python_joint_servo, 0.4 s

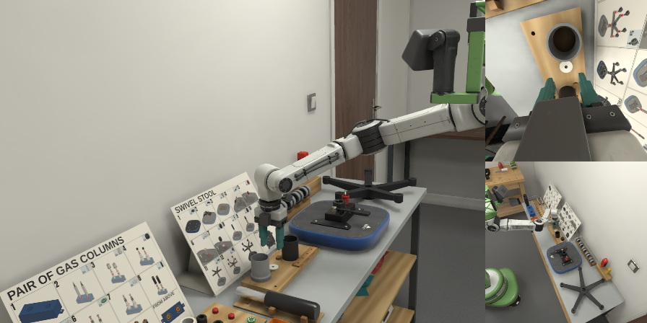R joints 15 72 -100 70 76 -75 -30, 930 161 108, 0 0 -100, 100 -2 0, 48. Torso joints 508. Base. Camera 292 1295 729, 52 -81 -25, -85 -53 -6
arm.servo_j([0.261, 1.255, -1.747, 1.220, 1.326, -1.301, -0.528])
arm.gripper.move(0.048)
torso.move(0.508)
base.move(0.000, 0.000, 0.000)

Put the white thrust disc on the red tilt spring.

arm.servo_j([0.175, 1.167, -1.781, 1.017, 1.319, -1.191, -0.615])
